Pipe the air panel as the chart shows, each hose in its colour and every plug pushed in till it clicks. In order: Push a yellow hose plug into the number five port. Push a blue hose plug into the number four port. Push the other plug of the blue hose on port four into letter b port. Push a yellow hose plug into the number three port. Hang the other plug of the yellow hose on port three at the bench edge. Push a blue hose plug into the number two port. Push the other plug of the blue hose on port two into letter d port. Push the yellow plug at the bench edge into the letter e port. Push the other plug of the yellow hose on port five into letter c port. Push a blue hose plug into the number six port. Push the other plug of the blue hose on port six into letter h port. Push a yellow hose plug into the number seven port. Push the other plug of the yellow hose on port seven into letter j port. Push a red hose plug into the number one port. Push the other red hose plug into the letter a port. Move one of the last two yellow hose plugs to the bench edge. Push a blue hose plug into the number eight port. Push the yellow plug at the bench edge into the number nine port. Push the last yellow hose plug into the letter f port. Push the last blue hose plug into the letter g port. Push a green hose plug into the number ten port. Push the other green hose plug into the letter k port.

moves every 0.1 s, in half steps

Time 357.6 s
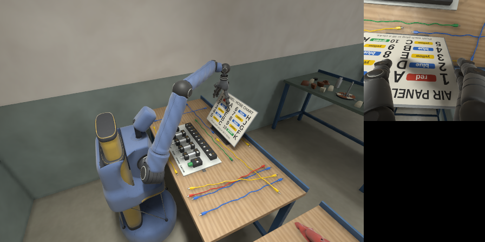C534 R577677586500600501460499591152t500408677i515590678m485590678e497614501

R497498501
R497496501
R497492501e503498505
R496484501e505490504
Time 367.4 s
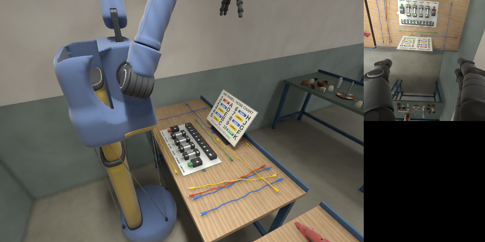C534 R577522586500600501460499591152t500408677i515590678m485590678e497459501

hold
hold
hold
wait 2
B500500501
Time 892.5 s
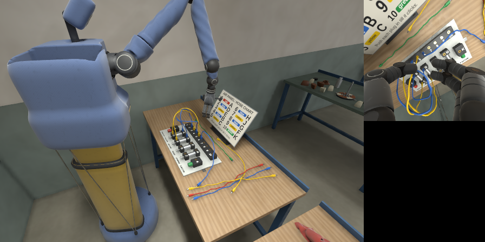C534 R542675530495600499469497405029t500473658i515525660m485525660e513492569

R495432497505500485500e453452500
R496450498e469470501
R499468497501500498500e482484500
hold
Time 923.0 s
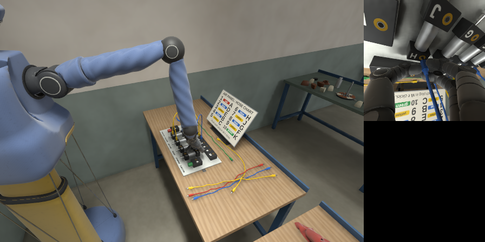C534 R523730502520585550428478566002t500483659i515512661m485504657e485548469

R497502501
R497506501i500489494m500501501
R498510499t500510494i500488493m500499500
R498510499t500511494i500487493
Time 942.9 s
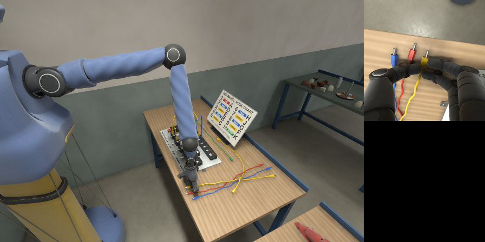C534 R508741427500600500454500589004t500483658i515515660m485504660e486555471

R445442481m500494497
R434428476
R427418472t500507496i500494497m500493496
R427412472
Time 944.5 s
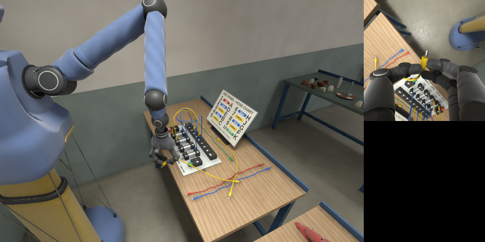C534 R476672414500600500403500523003t500484659i515514660m485503660e465509492

R496418498502430501500
R499420497501430503500
R501420498499428502500e471476533
R501420498500428500500e474480532
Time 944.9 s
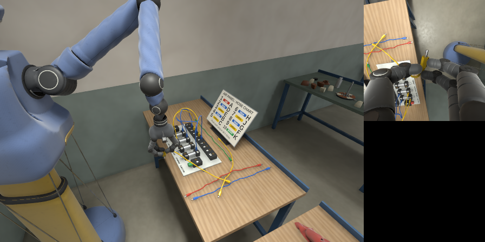C534 R476655414500600500404500473002t500484659i515514660m485503660e458501499

R501420498502428501500e474480527
R501420498502428501500
R501420498501430503500
R503416499502430501500
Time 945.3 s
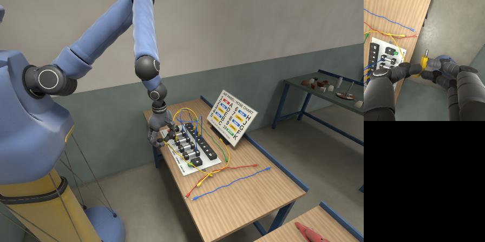C534 R476639414500600500430500429002t500484659i515514660m485503660e450496505

R504416500500432500500
R504414500500434500500e475482521
R504412500499436502500e475484519
R504410500501440503500e483492518
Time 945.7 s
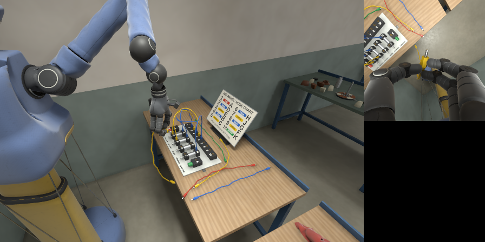C534 R477621414501600499471499404002t500484659i515514660m485503660e443490511

R506410501502446501500e497514525
R504418500502458501500e500514518
R504432500502470501500e494498504
R503448499502484501500
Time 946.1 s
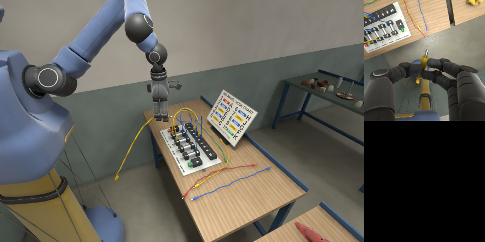C534 R479604415501600499503499400002t500484659i515514660m485503660e440491516

R499462497502494501500
hold
R497492496
hold
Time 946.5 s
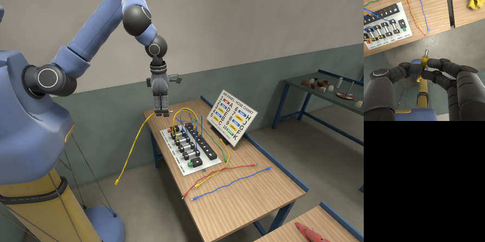C534 R479600415500600500506500400002t500484659i515514660m485503660e438489516

R499498497
hold
hold
R495496496
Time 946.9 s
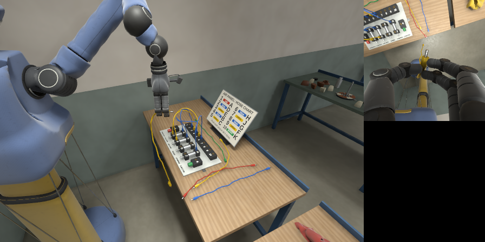C534 R479600415500600500506500400002t500484659i515514660m485503661e438488515

R494496493
hold
R497498496
hold
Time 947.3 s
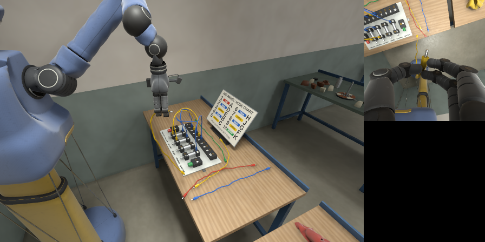C534 R479600415500600500506500400002t500484659i515514660m485503661e438488515

hold
hold
hold
hold
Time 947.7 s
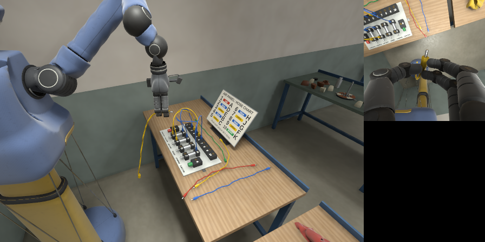C534 R479600415500600500506500400002t500484659i515514660m485503661e438488515

hold
hold
hold
hold
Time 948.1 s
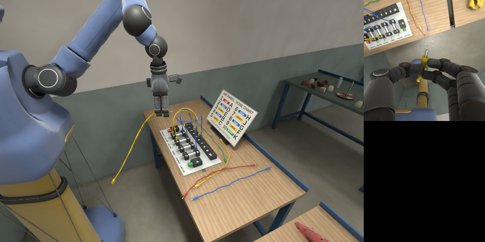C534 R479600415500600500506500400002t500484659i515514660m485503661e438488515

hold
hold
hold
hold
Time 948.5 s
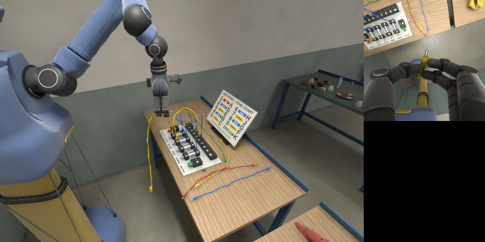C534 R479600415500600500506500400002t500484659i515514660m485503661e438488515

hold
hold
hold
hold
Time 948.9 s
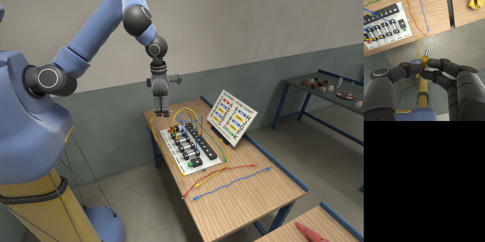C534 R479600415500600500506500400002t500484659i515514660m485503661e438488515

hold
hold
hold
hold
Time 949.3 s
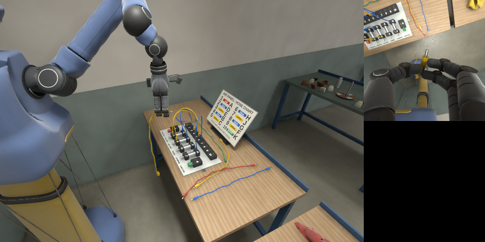C534 R479600415500600500506500400002t500484659i515514660m485503661e438488515

hold
hold
hold
hold
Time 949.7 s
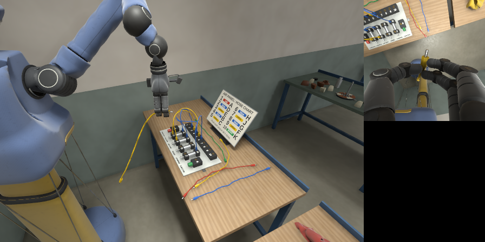C534 R479600415500600500506500400002t500484659i515514660m485503661e438488515

hold
hold
hold
hold
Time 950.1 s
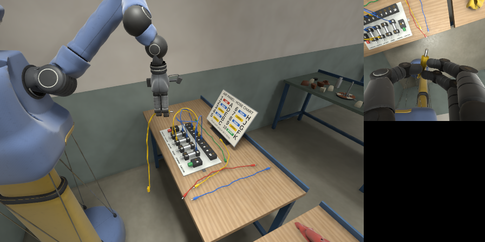C534 R479600415500600500506500400002t500484659i515513659m485503661e438488515

hold
hold
hold
hold
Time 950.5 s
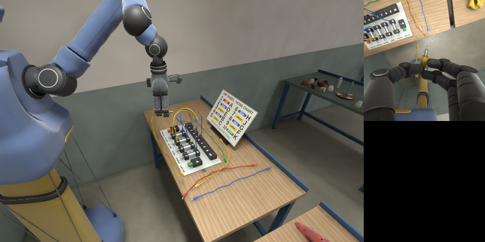C534 R479600415500600500506500400002t500484659i515513659m485503660e438488515

hold
hold
hold
hold
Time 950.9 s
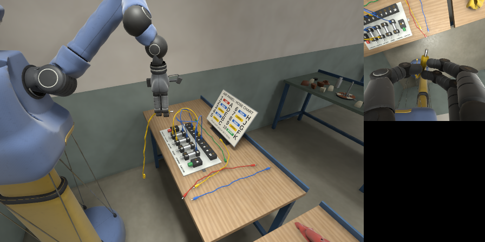C534 R479600415500600500506500400002t500484659i515513659m485503660e438488515

hold
hold
hold
hold
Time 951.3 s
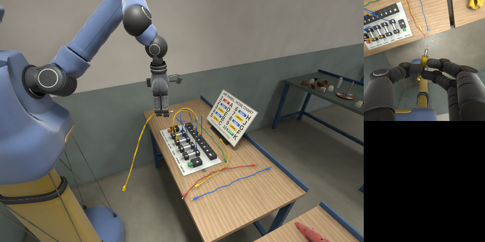C534 R479600415500600500506500400002t500484659i515513659m485503660e438488515

hold
hold
hold
hold
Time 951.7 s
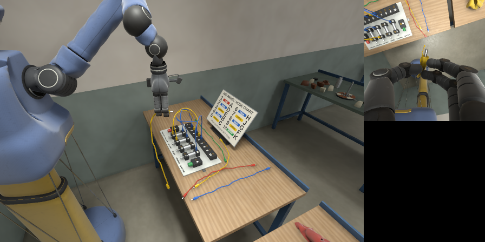C534 R479600415500600500506500400002t500484659i515513659m485503660e438488515

hold
hold
hold
B499496500
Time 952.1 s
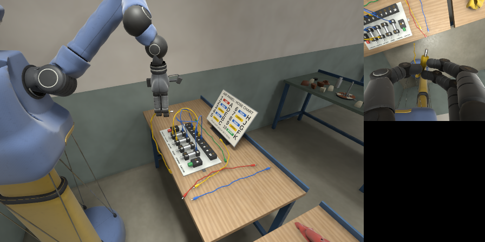C534 R479600415500600500506500400002t500484659i515513659m485503660e438488515

B499492499
B499487499
B498483499
B497479499
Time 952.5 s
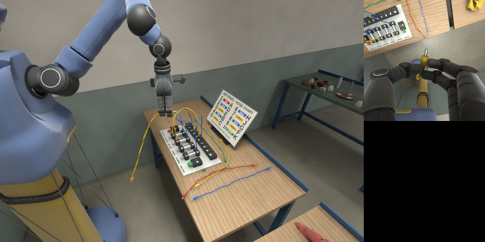C534 R484600414500600500505500400002t500484659i515513659m485503660e444489515

B497476498
B497472498
B496469498
B496466498
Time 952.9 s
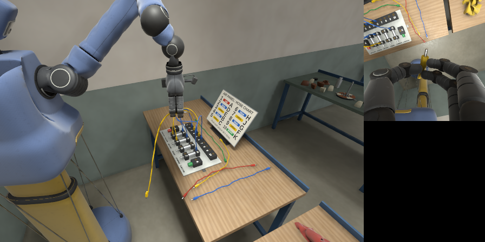C534 R494600413500600500505500400002t500484659i515513659m485503660e455488513

B496463498
B495460497
B495459497
B495457497
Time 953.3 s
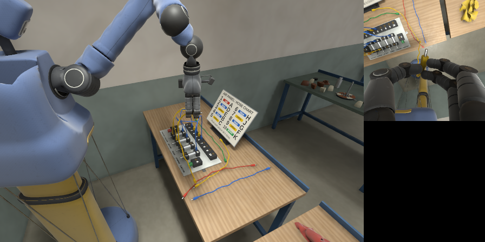C534 R511600411500600500504500400002t500484659i515513659m485503660e472488512

B495456497
B494455497
B494455497
B494455497
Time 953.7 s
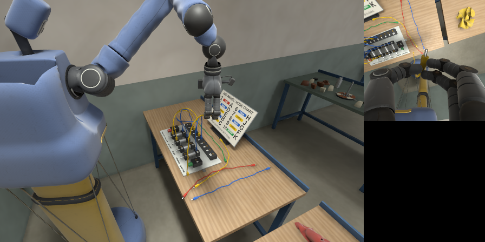C534 R530600408500600500503500400002t500484659i515513659m485503660e491488510

B495455497
B495456497
B495458497
B495459497
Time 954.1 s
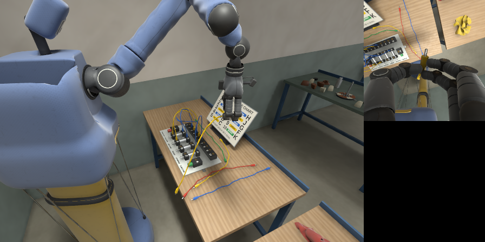C534 R548600406500600500502500400002t500484659i515513659m485503660e510488507

B495461498
Rt500509495i500494498m500493496 B496464498
Rt500506497i500496499m500495497 B496467498
Rt500505498m500496498 B496470498
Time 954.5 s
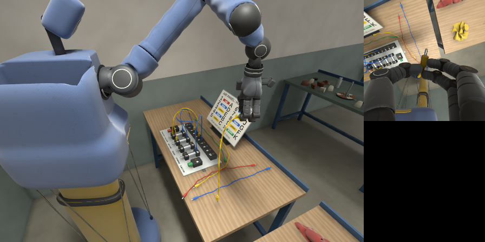C534 R561600404500600500502500400002t500484659i515513659m485503661e526488506

Ri500497499 B497473498
B497477498
B498480498
B498484499
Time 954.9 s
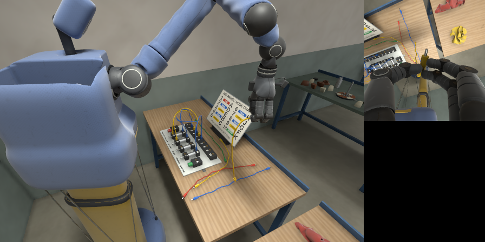C534 R573600402500600500501500400002t500484660i515513660m485503661e536488504

B499489499
B499494500
hold
hold
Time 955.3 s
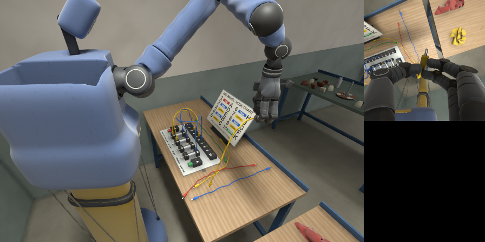C534 R576600401500600500501500400002t500484660i515513660m485504661e540488504

hold
hold
hold
R499502497
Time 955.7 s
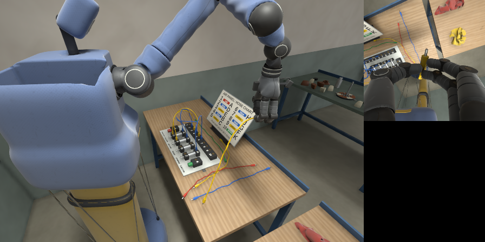C534 R576600401500600500501500400002t500484660i515513660m485504661e540488504

R499516497
R503534499500498500500
R512556503500496500500
R523572507500494500500
